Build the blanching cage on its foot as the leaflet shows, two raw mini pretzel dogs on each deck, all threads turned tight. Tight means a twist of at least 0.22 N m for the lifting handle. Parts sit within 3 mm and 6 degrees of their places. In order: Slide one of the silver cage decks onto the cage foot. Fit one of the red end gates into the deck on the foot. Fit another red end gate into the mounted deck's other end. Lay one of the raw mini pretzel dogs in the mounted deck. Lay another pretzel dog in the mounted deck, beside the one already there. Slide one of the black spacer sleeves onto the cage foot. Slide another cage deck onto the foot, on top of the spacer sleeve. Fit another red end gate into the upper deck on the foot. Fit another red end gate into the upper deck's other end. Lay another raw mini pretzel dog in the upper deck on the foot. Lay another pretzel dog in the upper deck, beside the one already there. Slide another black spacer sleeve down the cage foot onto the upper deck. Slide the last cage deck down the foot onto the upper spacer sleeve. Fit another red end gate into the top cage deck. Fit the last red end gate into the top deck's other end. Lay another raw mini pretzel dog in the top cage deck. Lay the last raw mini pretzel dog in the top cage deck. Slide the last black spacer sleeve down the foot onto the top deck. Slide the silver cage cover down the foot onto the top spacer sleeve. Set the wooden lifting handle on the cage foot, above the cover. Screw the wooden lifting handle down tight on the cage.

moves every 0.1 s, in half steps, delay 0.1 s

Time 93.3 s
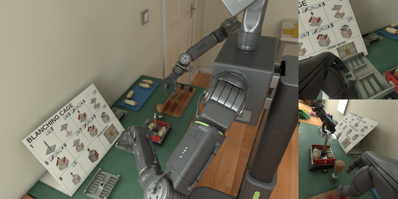C536 R519680510499593463407486466020t512517604i513562606m505536562r492534556l482533550e603608553 L472691436517591538591500459010t514477591i515446592m505463554r492466548l482466544e506644337

L577408534r500499499
L567422528
L544448519500502500500r500499499
hold
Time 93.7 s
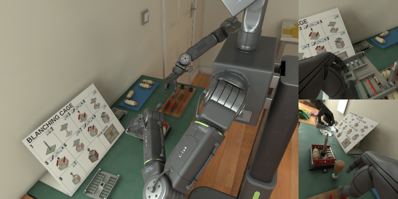C536 R519680510499593463407486466020t512517604i513562606m505536562r492534556l482533550e603608552 L484677442518591538591500458009t515477591i515447592m505463553r492465547l482465543e504646340

hold
L504496499
hold
hold
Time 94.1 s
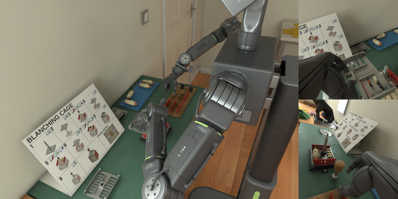C536 R519680510499593463407486466020t512517604i513562606m505536562r492534556l482533550e603608552 L487673443518591538591500458009t515477591i515447592m505463553r492464547l482465543e504647341

L521500534
L535502566e494548578
L549504594500498500500e496564610
L552504599500496500500e500562618
L547504589e502548604
